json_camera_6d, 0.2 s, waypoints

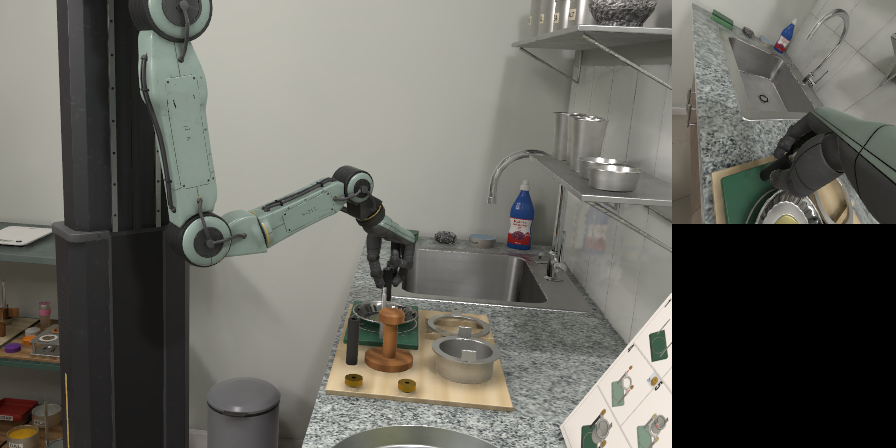R 115 124 1608, -2 97 22, 80 -11 58, 17, tips 20 38 149, 31 74 150, 8 74 150, -14 49 73. Base. Camera 1466, 5 -97 -22
{"arm": {"position": [0.115, 0.124, 1.608], "rotation": [-0.593, -0.195, 0.781, 0.805, -0.114, 0.582], "gripper": 0.017, "thumb": [0.020, 0.038, 0.149], "index": [0.031, 0.074, 0.150], "middle": [0.008, 0.074, 0.150], "ring": [-0.014, 0.049, 0.073]}, "base": [0.000, 0.000, 0.000]}

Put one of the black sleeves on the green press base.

{"arm": {"position": [0.115, 0.124, 1.608], "rotation": [-0.593, -0.196, 0.781, 0.805, -0.114, 0.582], "gripper": 0.022, "thumb": [0.020, 0.034, 0.149], "index": [0.031, 0.077, 0.150], "middle": [0.008, 0.077, 0.150], "ring": [-0.014, 0.049, 0.073]}, "base": [0.000, 0.000, 0.000]}
